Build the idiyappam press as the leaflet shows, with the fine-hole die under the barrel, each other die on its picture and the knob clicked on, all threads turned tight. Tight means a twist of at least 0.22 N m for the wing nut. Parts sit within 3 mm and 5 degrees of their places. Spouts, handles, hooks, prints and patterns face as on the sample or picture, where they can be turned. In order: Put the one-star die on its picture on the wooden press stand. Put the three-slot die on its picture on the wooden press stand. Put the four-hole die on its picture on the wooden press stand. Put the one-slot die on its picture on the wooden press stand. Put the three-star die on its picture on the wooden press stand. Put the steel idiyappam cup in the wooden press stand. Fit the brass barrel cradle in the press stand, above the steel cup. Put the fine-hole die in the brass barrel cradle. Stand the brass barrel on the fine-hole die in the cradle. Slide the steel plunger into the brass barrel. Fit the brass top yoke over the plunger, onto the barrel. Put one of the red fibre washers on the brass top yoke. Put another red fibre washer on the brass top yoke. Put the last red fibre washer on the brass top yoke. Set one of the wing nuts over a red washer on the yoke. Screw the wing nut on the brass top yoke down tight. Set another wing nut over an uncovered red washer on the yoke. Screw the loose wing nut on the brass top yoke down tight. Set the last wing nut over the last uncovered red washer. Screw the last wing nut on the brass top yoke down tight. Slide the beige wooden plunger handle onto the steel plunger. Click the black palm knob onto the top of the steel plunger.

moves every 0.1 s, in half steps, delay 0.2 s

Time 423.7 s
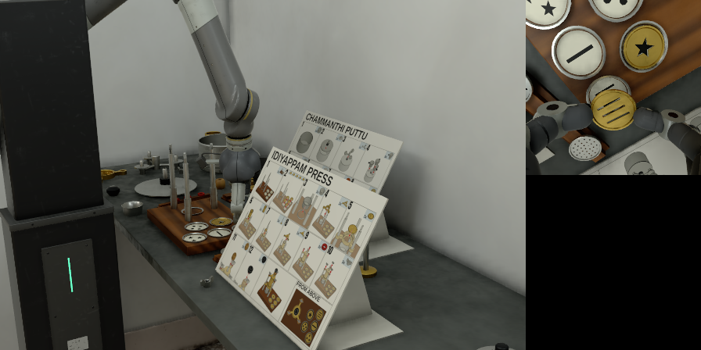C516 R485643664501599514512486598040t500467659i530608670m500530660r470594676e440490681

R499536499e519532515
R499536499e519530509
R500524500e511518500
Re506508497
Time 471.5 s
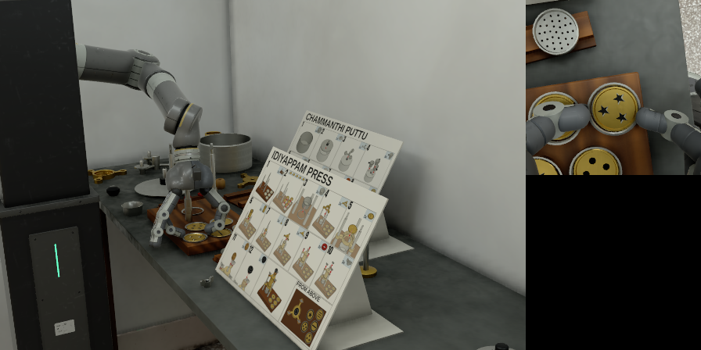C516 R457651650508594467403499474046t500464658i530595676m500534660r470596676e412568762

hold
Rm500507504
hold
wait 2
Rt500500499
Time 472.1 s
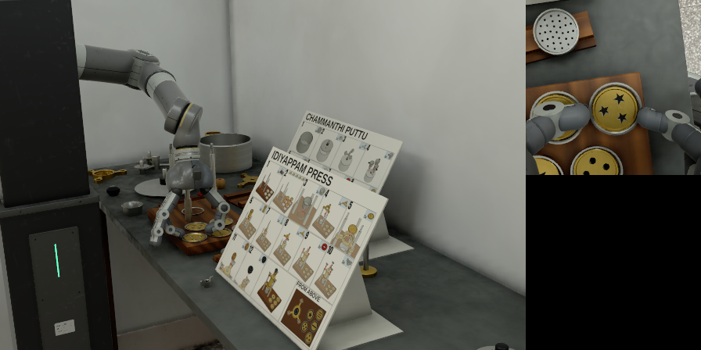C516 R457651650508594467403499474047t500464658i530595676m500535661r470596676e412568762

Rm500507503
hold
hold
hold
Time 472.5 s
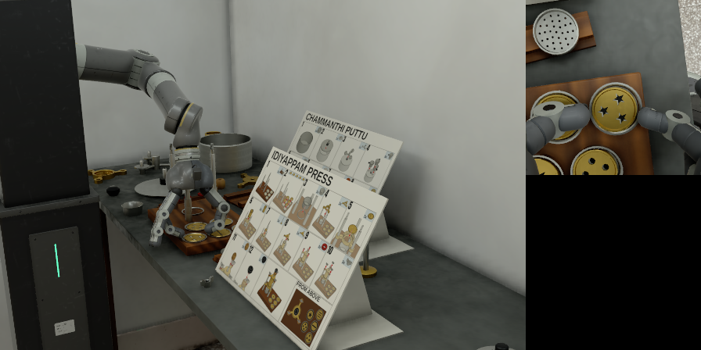C516 R457651650508594467403499474047t500464658i530595676m500535661r470596676e412568762

hold
hold
Rm500506504
hold
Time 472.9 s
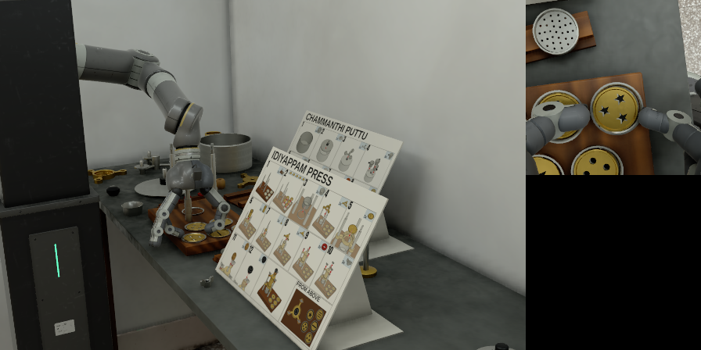C516 R457651650508594467403499474048t500464657i530595676m500536661r470596676e412568762

Rm500505504
hold
hold
hold
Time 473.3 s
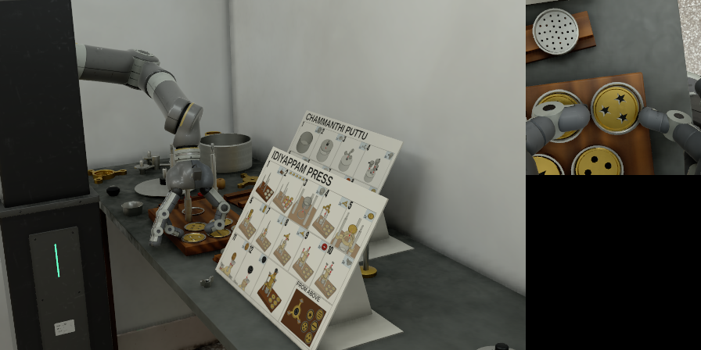C516 R457651650508594467403499474048t500464657i530595676m500536661r470596676e412568762

hold
hold
Rm500504503
hold
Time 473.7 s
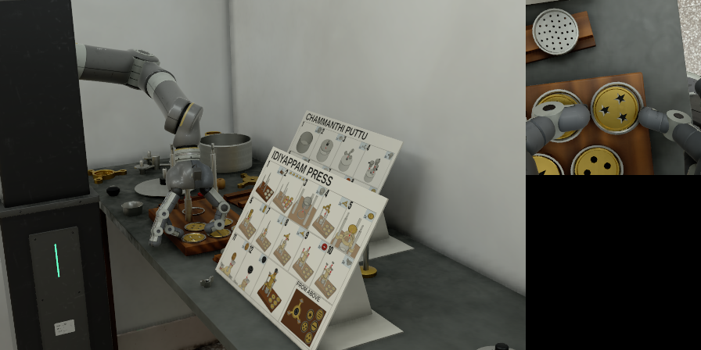C516 R457651650508594467403499474048t500464657i530595676m500536661r470596676e412568762

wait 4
Rm500504503
hold
hold
hold
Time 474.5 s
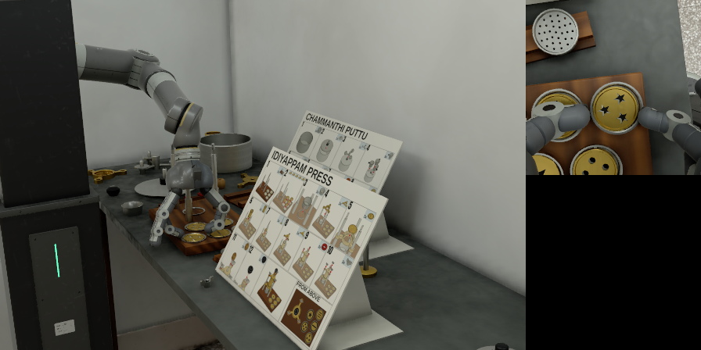C516 R457651650508594467403499474048t500464657i530595676m500535661r470596676e412568762

Rm500504503
hold
hold
hold
hold
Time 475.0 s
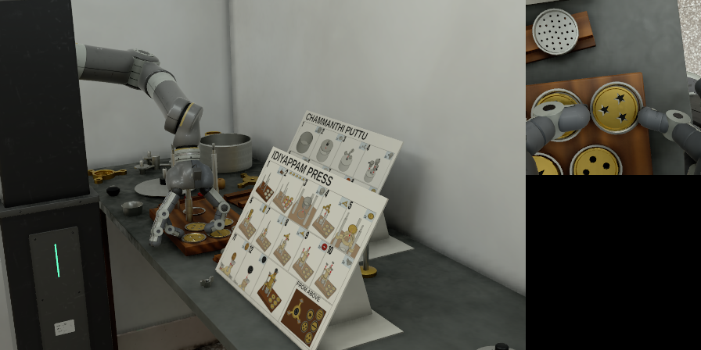C516 R457651650508594467403499474047t500464657i530595676m500535661r470596676e412568762

hold
hold
hold
Rm500504502
hold
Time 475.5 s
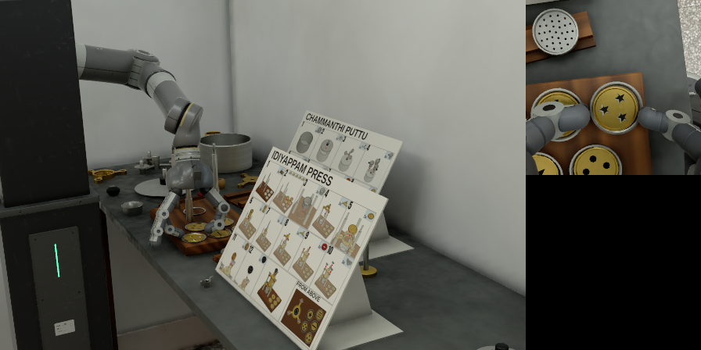C516 R457651650508594467403499474047t500464657i530595676m500535661r470596676e412568762

hold
hold
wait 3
Rm500504503
hold
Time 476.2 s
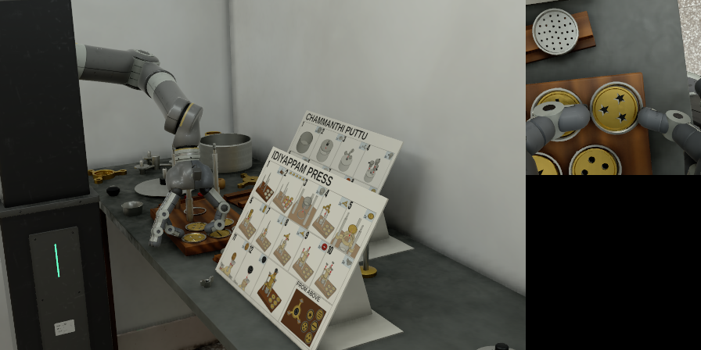C516 R457651650508594467403499474047t500464657i530595676m500535661r470596676e412568762

hold
hold
hold
hold
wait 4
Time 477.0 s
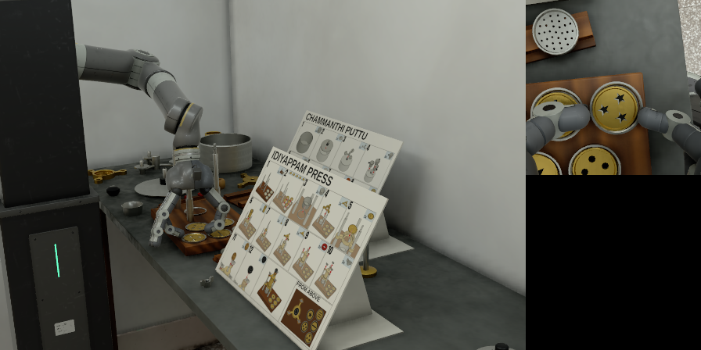C516 R457651650508594467403499474047t500464657i530595676m500535661r470596676e412568762

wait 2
R500482500
R500462500
R500458497i500510495m500499499r500509495
R498468499t500499500i500518490m500496497r500518489
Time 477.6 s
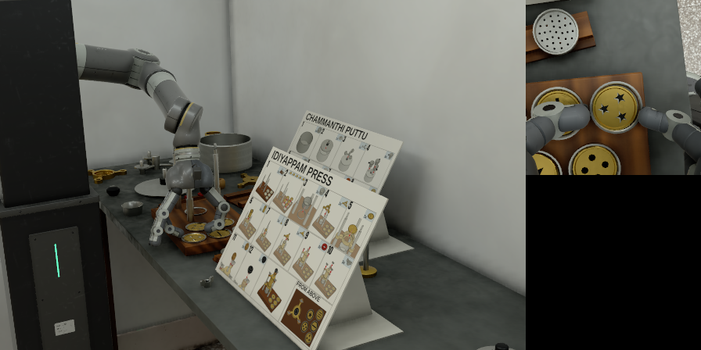C516 R457647650508594467403499474051t500464657i530595676m500538663r470596676e412565762

R500484500i500522486r500520487
Ri500516489r500518487
Ri500512491r500512491
Ri500508494r500508494
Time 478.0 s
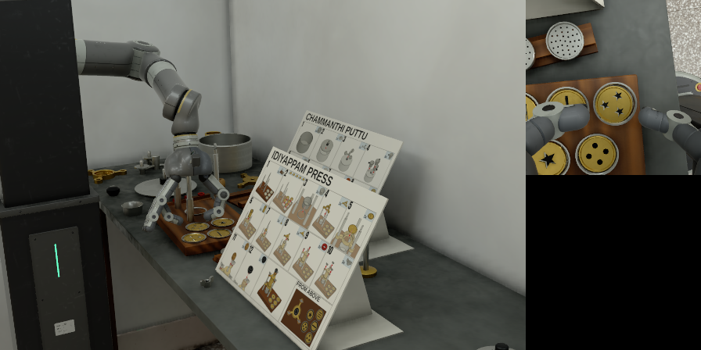C516 R457642650508594467403499474048t500464657i530616664m500535661r470616664e413562763

Rt500500501i500505496
Rt500494508m500506506r500501499
Rt500477518m500524516
Rt500457519m500543518r500501499
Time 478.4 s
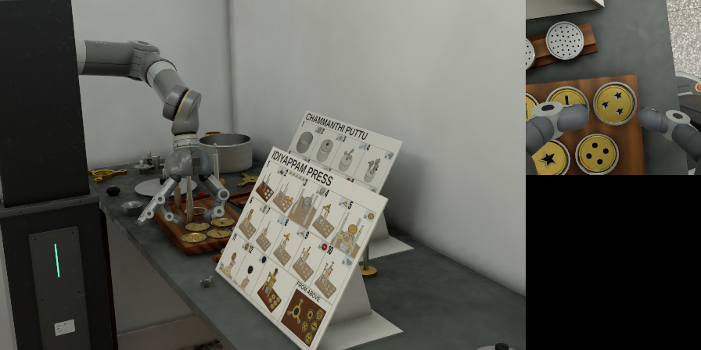C516 R457643650508594467403499474050t500462659i530624657m500536662r470624658e413562763

Rt500457512i500500499m500547510r500503497
Rt500464502m500531502
Rt500481498i500501499m500515499
Rt500491498i500503497
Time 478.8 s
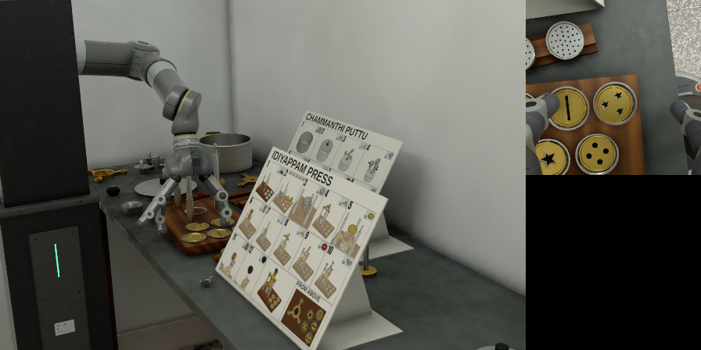C516 R457643650508594467403499474147t500416678i530622660m500586679r470622659e413562763

Ri500503497m500501500
R500498500t500503500i500503497m500495500r500502498
R500488500t500511500m500487500
R500476500t500511500
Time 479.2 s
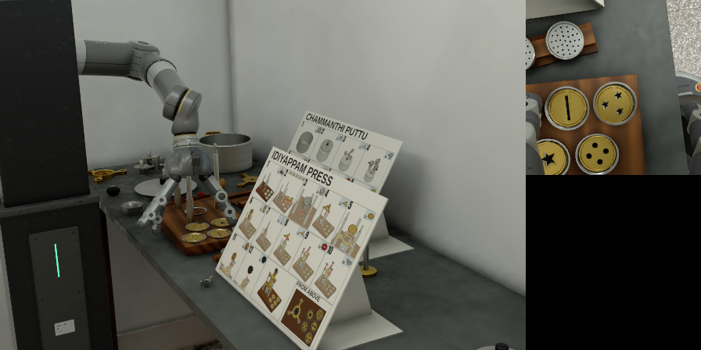C516 R457642650508594467403499474152t500410677i530620661m500587679r470622660e413562763

R500462500t500510499m500490499r500503497e502480501
R498452499t500508499m500489499
R500446500t500507500m500489500
R502444501t500506500i500505496m500488500
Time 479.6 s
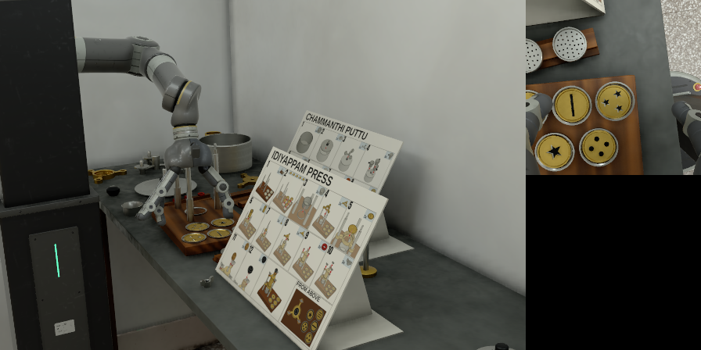C516 R457633650508594467403500474126t500423676i530620661m500572678r470621660e413557763

R502450507t500507499m500487500
R501460517502498501500t500507499m500488500
R505462531502496504500t500508499m500488500
R508460543502496507500t500508500m500488500
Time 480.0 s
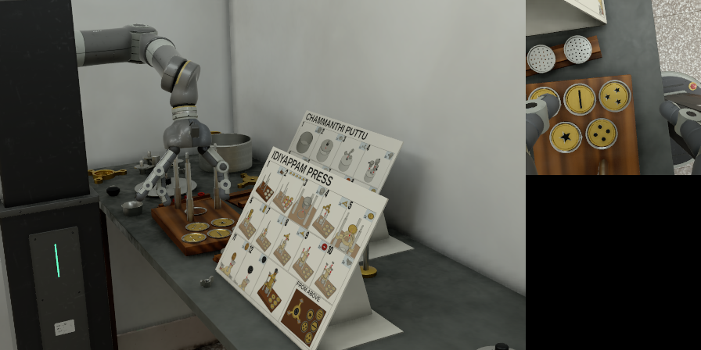C516 R457623653508594468404499473103t500431676i530624657m500557678r470621661e412548765

R509460555504494508500t500509500m500488500
R509460560504492508500t500510500m500488500
R508462562504492511500t500510500m500488500e466468518
R505460562504492511500t500510500m500488500e469472515
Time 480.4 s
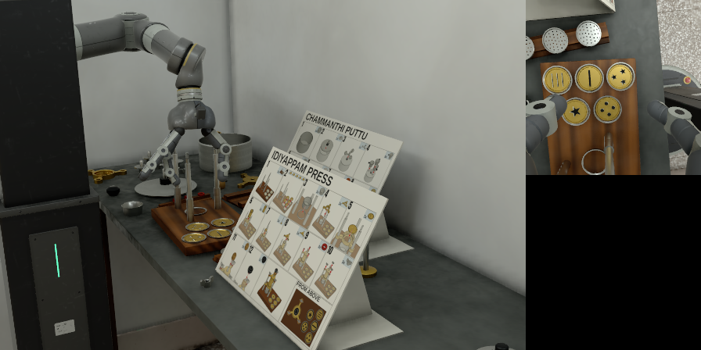C516 R459615663505595470405495469083t500439676i530625657m500545678r470621661e405540769

R502460562505492510500t500510500m500488500e466464516
R501460564505492510500t500511500m500488500
R497460563504492511500t500512500m500488500
R492458562504492511500t500512500m500495500
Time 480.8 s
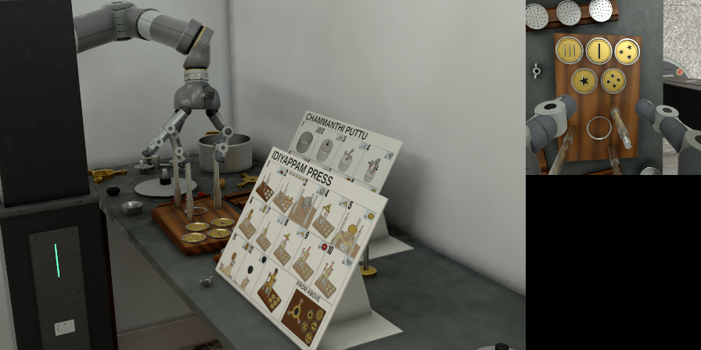C516 R459606677499596472408489463058t500450676i530625657m500531678r470621661e397533773

R486460559502490513500t500512500m500495500
R482460558502490513500t500512500m500497500
R476464559502490513500t500512500m500497500
R469470558502490513500t500512500
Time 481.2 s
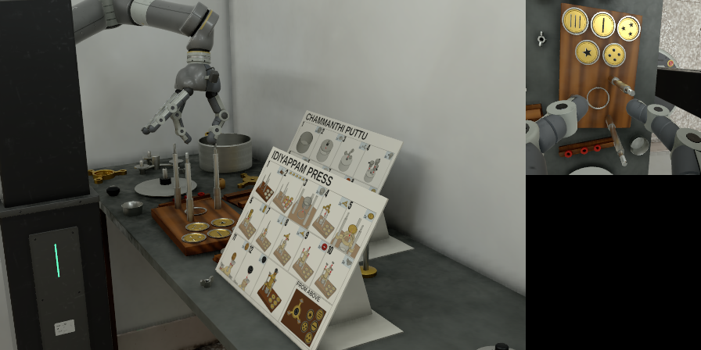C516 R456597691493596474412482456037t500463676i530625657m500523678r470621661e388524775

R464482551502492513500t500501499m500496499
R462494544502492513500t500503499i500497502m500492498r500502498
R461508540502492513500t500502500i500500499m500499500r500504496
R458520538501492511500t500505499i500499501m500497499r500503497
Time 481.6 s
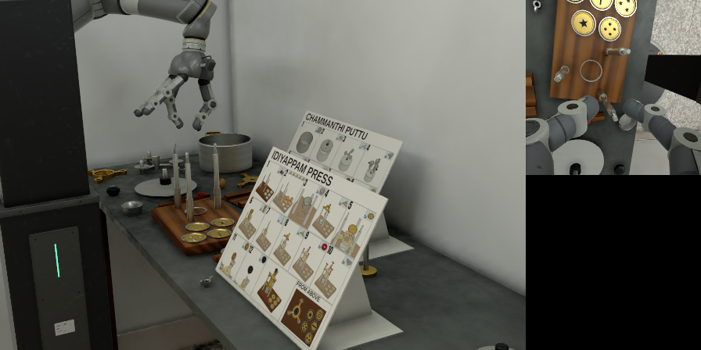C516 R448593703486596474418474449023t500471675i530623658m500518677r470620661e377518777

R455534535502492510500t500502500i500502498m500504501r500505496
R452544532502492510500m500501500
R453550528501492511500t500503500i500497502m500496499r500503497
R455552525499494510500t500499500i500501500m500501500r500503497
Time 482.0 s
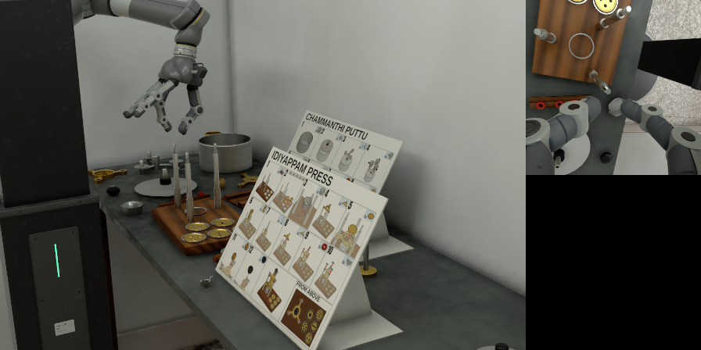C516 R437601711480594474423469444022t500474675i530624657m500519677r470622660e368520779

R457556523501494508500t500503500i500498502m500496499r500501499e471534512
R455556522501494508500t500501501i500502499m500505502r500505496
R455556522501494508500m500504501
R456558521501494508500
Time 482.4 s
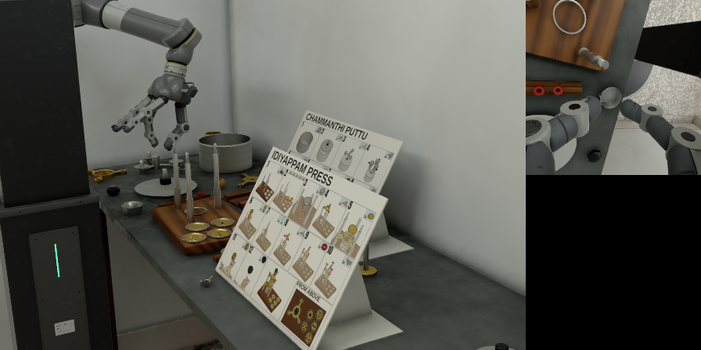C516 R428612715476593472428464441019t500475675i530623658m500517677r470621661e361527782

R458558519502494507500
R459558520500494506500
R463554519500494506500
R470552514500496506500
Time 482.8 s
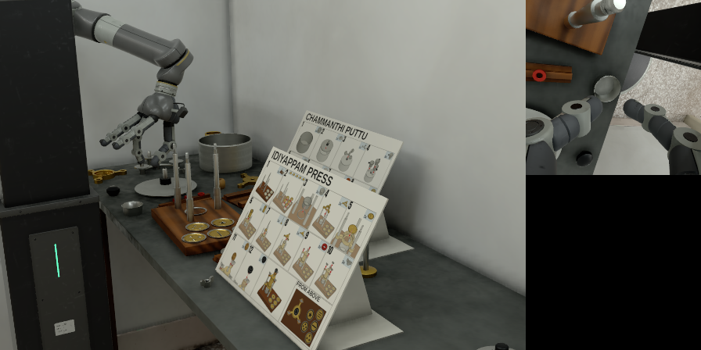C516 R419624720472592471433460438022t500476676i530625657m500521678r470625657e354534784

R481548507500498503500
R489544504
R496534502
R500522500
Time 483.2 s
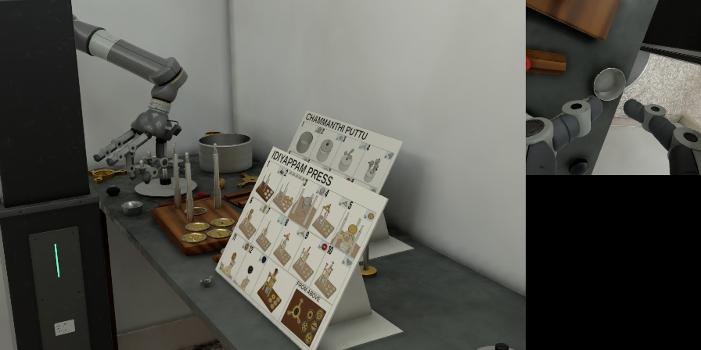C516 R414635722471591470435458436023t500476676i530625657m500522678r470625657e351541785

R500510500
R500502500
R500500500
hold
